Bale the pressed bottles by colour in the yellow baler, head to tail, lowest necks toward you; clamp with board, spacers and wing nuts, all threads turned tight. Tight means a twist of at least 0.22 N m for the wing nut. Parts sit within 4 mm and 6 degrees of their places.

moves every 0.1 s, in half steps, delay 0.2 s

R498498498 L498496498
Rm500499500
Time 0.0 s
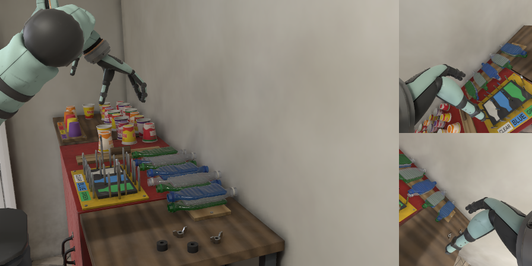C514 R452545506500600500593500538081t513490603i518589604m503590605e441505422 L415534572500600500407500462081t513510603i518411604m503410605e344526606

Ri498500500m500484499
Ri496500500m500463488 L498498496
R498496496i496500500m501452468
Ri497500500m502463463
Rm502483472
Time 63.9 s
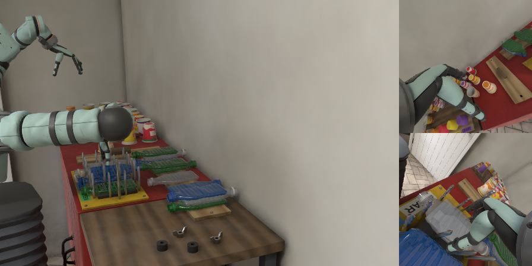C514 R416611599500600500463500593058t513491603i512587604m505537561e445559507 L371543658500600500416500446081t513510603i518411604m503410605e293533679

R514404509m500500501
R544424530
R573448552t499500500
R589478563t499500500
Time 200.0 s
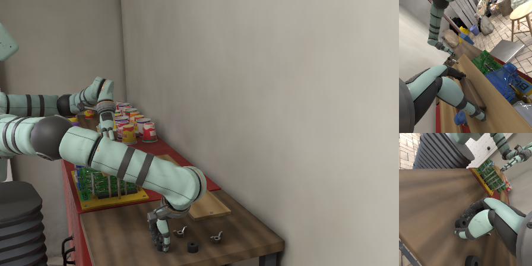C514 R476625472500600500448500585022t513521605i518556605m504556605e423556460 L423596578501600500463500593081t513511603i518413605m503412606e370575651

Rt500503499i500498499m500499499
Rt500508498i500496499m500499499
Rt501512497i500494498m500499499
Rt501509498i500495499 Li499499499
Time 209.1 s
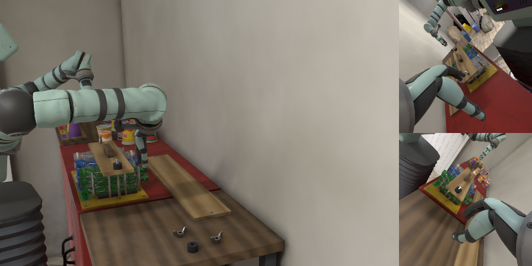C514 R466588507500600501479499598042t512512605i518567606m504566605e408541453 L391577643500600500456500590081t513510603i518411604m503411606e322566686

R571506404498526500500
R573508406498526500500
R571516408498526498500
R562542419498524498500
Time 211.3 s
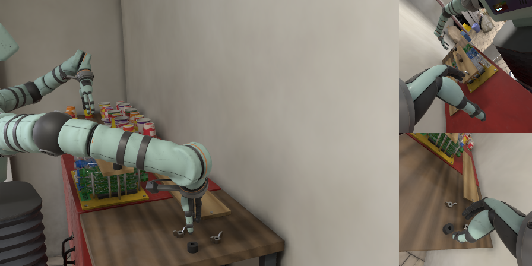C514 R494611470500600500514500599042t512512605i518567606m504566605e424554461 L391577643500600500456500590081t513510603i518411604m503411606e322566686

R498508500
R496522502
R494542502
R494554502
R496546502
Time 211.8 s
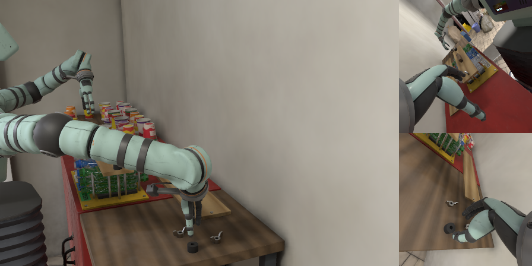C514 R494615471500600500514500599042t512512605i518567606m504566605e424556462 L391577643500600500456500590081t513510603i518411604m503411606e322566686

R496530502
R496512502
R496500500
R496496500
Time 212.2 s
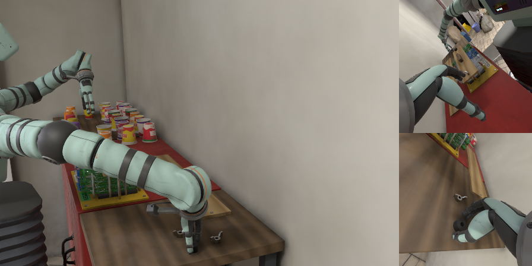C514 R494625471500600500514500599042t512512605i518567606m504566605e425559462 L392577643500600500456500590081t513510603i518411604m503411606e322566686

hold
Rt500504500i500497500m500497500
Rt500506500i500494500m500495500
Rm500495500
Rt500505500i500493500m500495500
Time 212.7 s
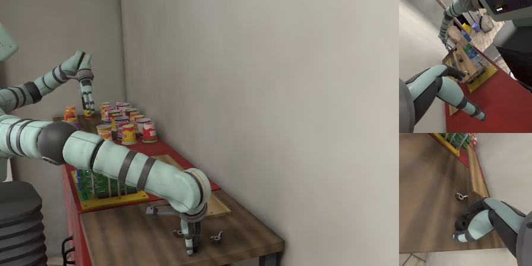C514 R494625471500600500514500599035t512516605i518563606m504563605e425559462 L392577643500600500456500590081t513510603i518411604m503411606e322566686

Rt500505500i500493500m500495500
Rt500505500i500493500m500495500
Rt500505500i500493500m500495500
Rt500505500i500493500m500495500
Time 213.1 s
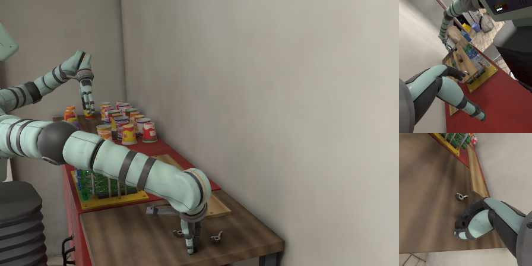C514 R493625471500600500514500599024t513520605i518556606m504558605e425559462 L391577643500600500456500590081t513510603i518411604m503411606e322566686

Rt500500499i500498500m500495500
Ri500499499m500494500
Rt501506498i500494498m500499499
Rt501511498i500492498
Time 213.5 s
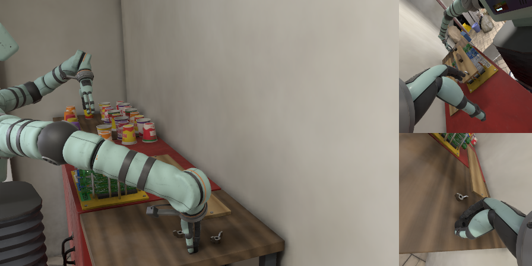C514 R493625471500600500514500599021t512520605i518553606m504553606e425559462 L391577643500600500456500590081t513510603i518411604m503411606e322566686

Rt501513498m500500499
Rt501511498m500498499
Ri499492498
Rm500497499
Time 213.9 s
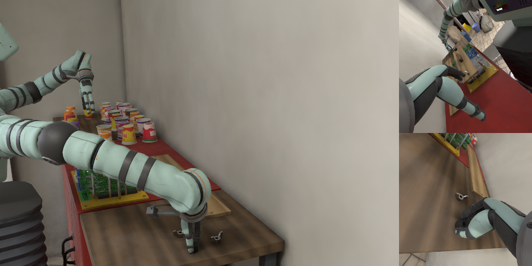C514 R493625471500600500514500599018t512523604i518552606m504554605e425559462 L391577643500600500456500590081t513510603i518411604m503411606e322566686

hold
R498494500t501510498
R498482500i499491497
R496466502t501511498m500497499
R496438502
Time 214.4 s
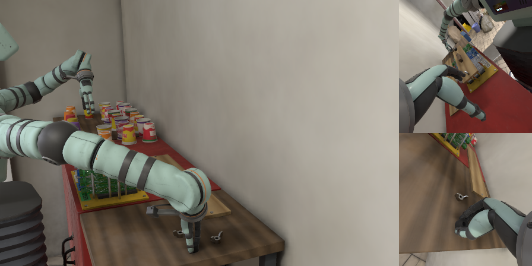C514 R494624470500600500514500599018t512522605i518552606m504554605e425559462 L392577643500600500456500590081t513510603i518411604m503411606e322566686

R496412502t502512497
R496394504
R492384508500498500500
R480386529502494500500t502513497i500491497m500496499
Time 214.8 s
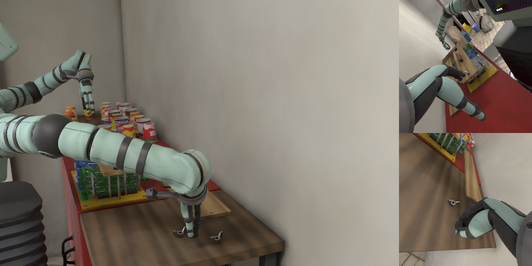C514 R493607471501600499514501599018t512522605i518552606m504554605e422552460 L391577643500600500456500590081t513510603i518411604m503411606e322566686

R465400554502488500500
R448432581500480500500
R434466605500476500500
R430486614502474502500
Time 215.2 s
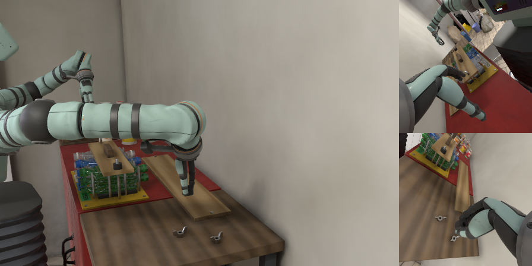C514 R487586482501600499505501600018t512522605i518551606m504554606e416545457 L391577643500600500456500590081t513510603i518411604m503411606e322566686

R430496616502474502500
R430500616502474502500
R428498616502472502500
R428498616502472500500
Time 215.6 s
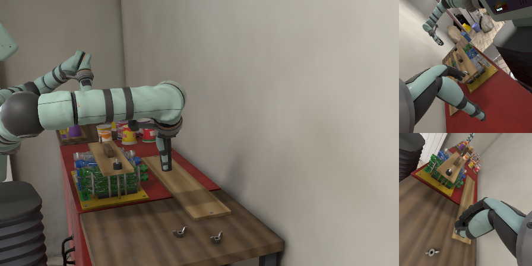C514 R472585507501600499486501599018t512522605i518551606m504554606e412542455 L391577643500600500456500590081t513510603i518411604m503411606e322566686

R430498616502474500500
R428498616502474502500
R428500616502472502500e550508543
R430500616502472502500e555506553
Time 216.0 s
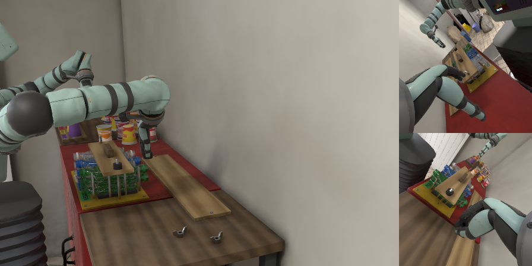C514 R459585529501600499469502595018t512522605i518551606m504554606e417544459 L391577643500600500456500590081t513510603i518411604m503411606e322566686

R429498618502474502500e561506565
R428498616502474502500
R426498616502472502500
R428498616504472502500
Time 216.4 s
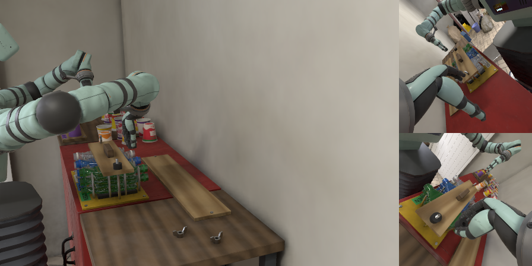C514 R442585558501600499448502585018t512522605i518551606m504554606e430545472 L391577643500600500456500590081t513510603i518411604m503411606e322566686

R428500616502474502500
R428500616502474502500e540502620
R428498616502474502500
R428498616502474500500
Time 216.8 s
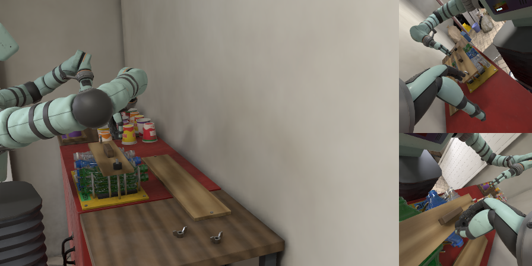C514 R429584580501600499434501575018t512522605i518551606m504554606e441546496 L391577643500600500456500590081t513510603i518411604m503411606e322566686

R428500612502474500500
R437508597502476502500
R450516577502482502500
R470524544502490500500
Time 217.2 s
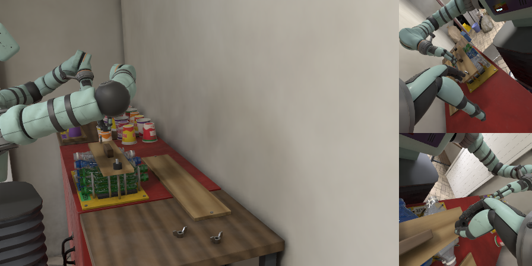C514 R413585607501600499419501559018t512522605i518551606m504554606e442546524 L391577644500600500456500590081t513510603i518411604m503411606e322566686

R487526513
R498518498
R498506496502500502500
hold
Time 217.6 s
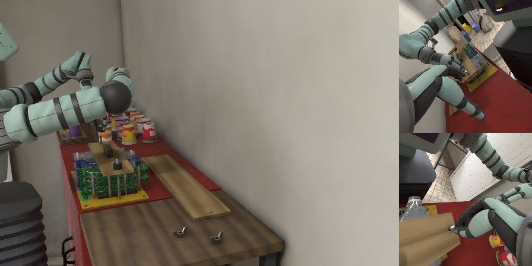C514 R409590613501600499416501555018t512522605i518551606m504554606e441548531 L391577644500600500456500590081t513510603i518411604m503411606e322566686

hold
hold
hold
hold
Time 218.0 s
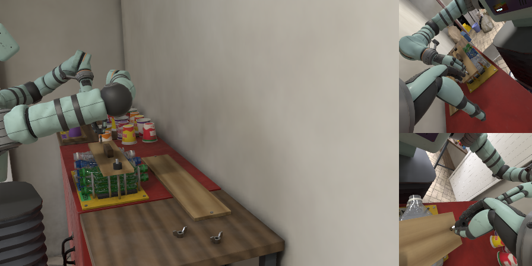C514 R409590613500600500416500555018t512522605i518551606m504554606e441549531 L391577644500600500456500590081t513510603i518411604m503411606e322566686

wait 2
R500498496
R500498494
R500498494
hold
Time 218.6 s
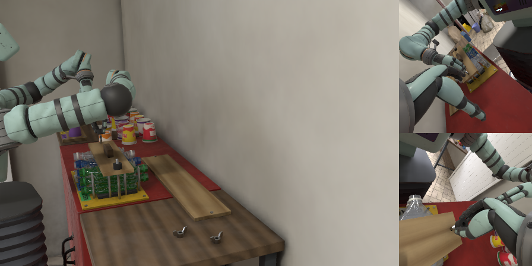C514 R409590613500600500416500555018t512522605i518551606m504554606e441549531 L391577644500600500456500590081t513510603i518411604m503411606e322566686

hold
R498504500
R498508502
R498510500
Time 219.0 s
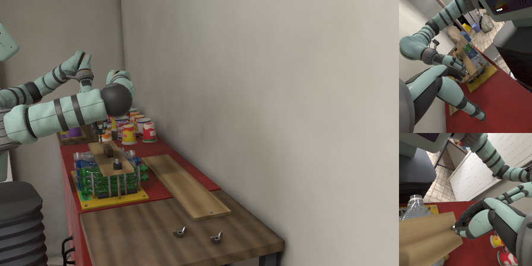C514 R410591613500600500416500555018t512522605i518551606m504554606e442549531 L391577644500600500456500590081t513510603i518411604m503411606e322566686

R498508498
R498506498
hold
hold
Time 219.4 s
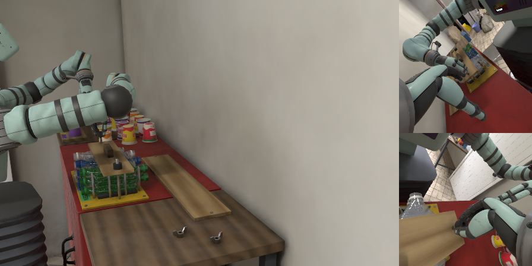C514 R409593613500600500416500555018t513522605i518551606m504554606e442550531 L391577644500600500456500590081t513510603i518411604m503411606e322566686

hold
R498510498
R498522498
R500524498
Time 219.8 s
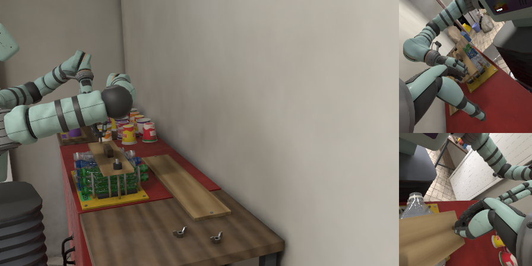C514 R409595613500600500416500555018t513522605i518551606m504554606e442551531 L391577644500600500456500590081t513510603i518411604m503411606e322566686

R500522498
R500516498
hold
hold
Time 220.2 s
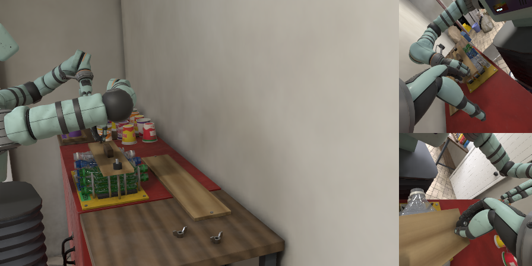C514 R409598613500600500416500555017t513522605i518550606m503553605e442553531 L391577643500600500456500590081t513510603i518411604m503411606e322566686

R500502500
R500498498
R500494498
R498490498
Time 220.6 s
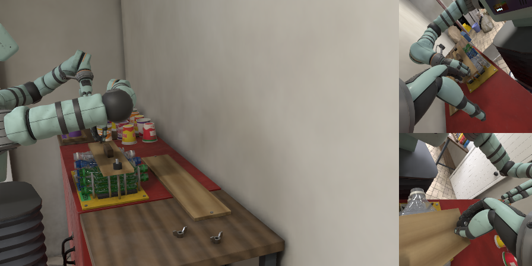C514 R409598613500600500416500555017t514523605i519551606m503553605e442553531 L391577644500600500456500590081t513510603i518411604m503411606e322566686

Rm501496497
hold
hold
hold
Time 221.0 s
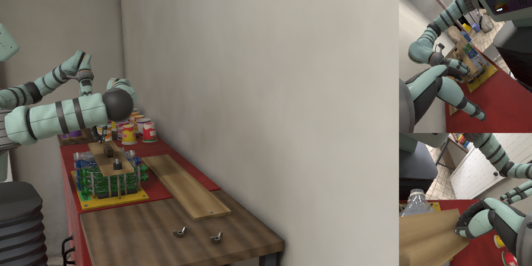C514 R409597613500600500416500555017t514523605i519551606m504553605e442552531 L391577644500600500456500590081t513510603i518411604m503411606e322566686

hold
R498498498
R498502498
R500504498
R500504498t499513496m500497499
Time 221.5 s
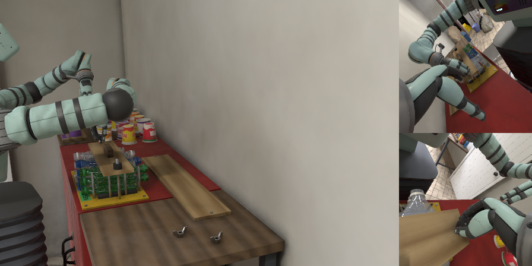C514 R409597613500600500416500555017t514523605i519551606m504553604e442553531 L391577644500600500456500590081t513510603i518411604m503411606e322566686

R498504498
R498506498
R500508500
R500510500
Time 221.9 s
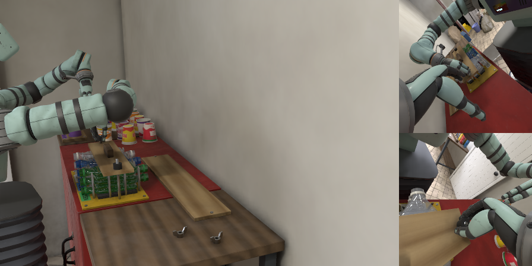C514 R409598613500600500416500555017t512523605i518550606m504554604e442553531 L391577643500600500456500590081t513510603i518411604m503411606e322566686

hold
hold
hold
hold
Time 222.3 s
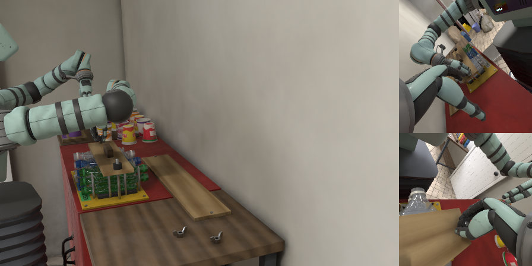C514 R409598613500600500416500555017t513523604i518550605m504554604e442553531 L391577643500600500456500590081t513510603i518411604m503411606e322566686

hold
R500502500
R498498498
R498498498
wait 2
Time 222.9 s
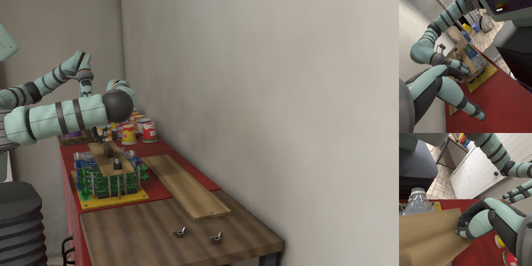C514 R409598613500600500416500555017t512523604i518550606m504554604e442553531 L391577644500600500456500590081t513510603i518411604m503411606e322566686

R498500498t502513497
hold
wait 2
R500500498
hold
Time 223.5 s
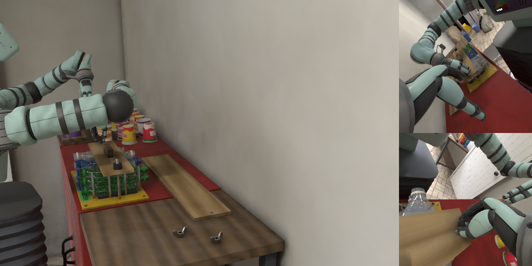C514 R409598613500600500416500555017t513523604i519550606m504554604e442553531 L391577644500600500456500590081t513510603i518411604m503411606e322566686

R498502498
R496502500
hold
hold
R498502498
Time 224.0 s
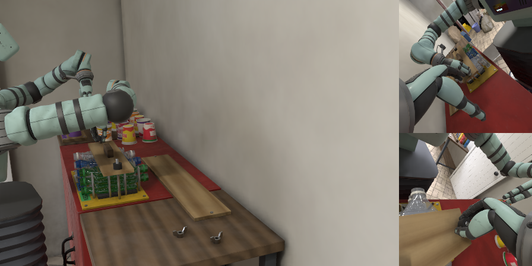C514 R409598613500600500416500555017t513523605i518550606m504554604e442553531 L391577643500600500456500590081t513510603i518411604m503411606e322566686

R498504498
R498506498
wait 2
Rm499499500
hold
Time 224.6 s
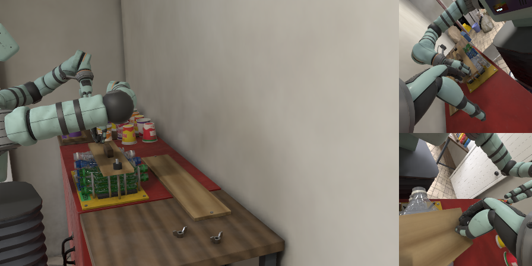C514 R409600613500600500416500555010t514526604i518547605m504551604e442554531 L391577643500600500456500590081t513510603i518411604m503411606e322566686

hold
R500498500t500505499i499498499
Rt500501500i500500501m501500500
R500496502t500499500i500501500m501501500
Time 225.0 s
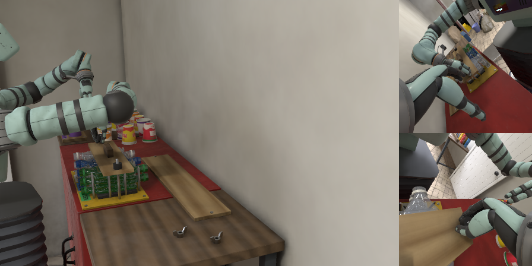C514 R409600613500600500416500555010t514526604i518547605m503551604e442554531 L391577643500600500456500590081t513510603i518411604m503411606e322566686

Rt500498500i500501500m501502500
Rt499498500i500502499m500503500
Rt499498500i500503500m500504500
Rt499491500i500513500m500510501
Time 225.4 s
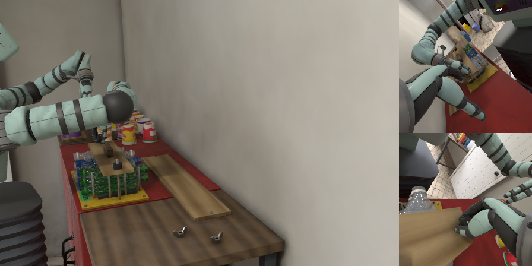C514 R409599613500600500416500555015t515524604i518550605m504552604e442554531 L391577644500600500456500590081t513510603i518411604m503411606e322566686

Rt499487500i500516500m500513501
R498492498t499490500i500513500m499510501
R498488498m499506501
R498486496
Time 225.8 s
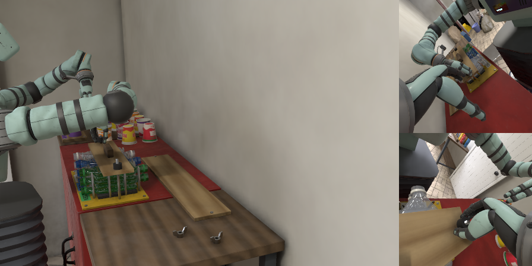C514 R409599613500600500416500555038t513513604i518564605m504564605e442554531 L391577644500600500456500590081t513510603i518411604m503411606e322566686

R500486496
R500490498
R498494498
hold
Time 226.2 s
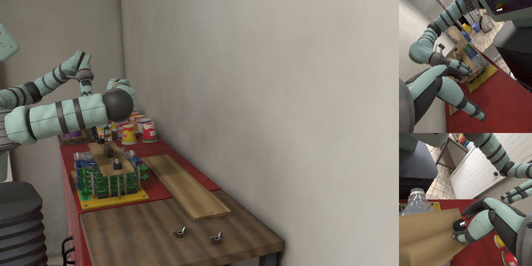C514 R409597613500600500416500555042t513512604i518566605m503566605e442552531 L391577644500600500456500590081t513510603i518411604m503411606e322566686

hold
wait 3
R498486498t500503500i500499500m500499500
R500470496t500510499i499494499m500497499
R507450484500502500500t500503500i500499500m500499500
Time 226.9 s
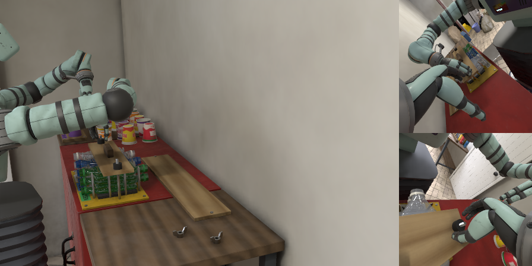C514 R409596613500600500416500555042t513512604i518566605m503566605e442552531 L391577644500600500456500590081t513510603i518411604m503411606e322566686

R516440469500504500500t500510498i500494499m500496499
R536456436500508500500t500498500i500501500m500499500
R553476407500512500500 L498496496500498500500
R562490393500512500500i500502501
